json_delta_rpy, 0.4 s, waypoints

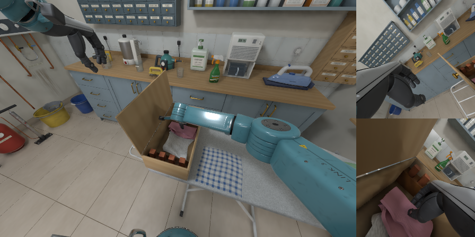R 602 25 910, 5 -1 -100, 98 -20 5, 12, tips 15 35 124, 21 61 125, 4 62 125. L 501 296 1268, 21 0 -98, -98 0 -21, 30, tips 15 -24 124, 21 -69 126, 4 -69 126. Base. Head 6 43. Camera 141 8 1395, 73 7 -68, 10 -99 0

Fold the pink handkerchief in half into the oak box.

{"right": {"position": {"x": -2.3, "y": -0.1, "z": 10.1}, "rotation": {"roll": 0.1, "pitch": 0.2, "yaw": 0.0}, "grip": 0.30, "thumb": {"thumb_x": -0.2, "thumb_y": -10.8, "thumb_z": 0.5}, "index": {"index_x": 0.0, "index_y": 4.8, "index_z": 0.0}, "middle": {"middle_x": 0.2, "middle_y": 5.6, "middle_z": 0.1}}, "left": {"position": {"x": -0.4, "y": -0.1, "z": -0.7}, "grip": 0.32, "thumb": {"thumb_x": 0.1, "thumb_y": -0.1, "thumb_z": 0.0}, "index": {"index_x": 0.0, "index_y": 0.7, "index_z": 0.0}, "middle": {"middle_x": 0.0, "middle_y": -0.1, "middle_z": 0.0}}, "base": {"forward": -0.3, "left": -0.3, "turn_left": 0.0}}
